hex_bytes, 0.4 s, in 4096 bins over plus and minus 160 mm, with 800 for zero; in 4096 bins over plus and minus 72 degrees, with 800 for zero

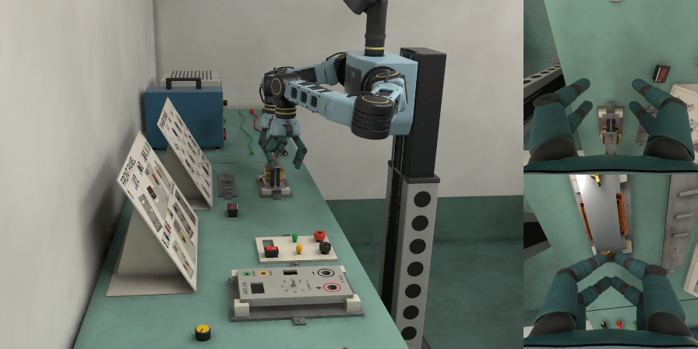R 42 524 1849, 0 100 0, -100 0 7, 9, tips 19 -12 131, 19 13 132, -19 6 127, -19 -6 128. L 68 474 1556, 0 100 0, -100 0 -9, 55, tips 19 36 131, 19 -35 131, -19 -35 131, -19 36 131. Base. Camera 635, 0 31 95, 100 -1 0

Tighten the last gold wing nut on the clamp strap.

7FE7DC8008058008A4FFF8008008008008008008008008008008008008008008008008008007F9800800800800800800800800800800800800800800800
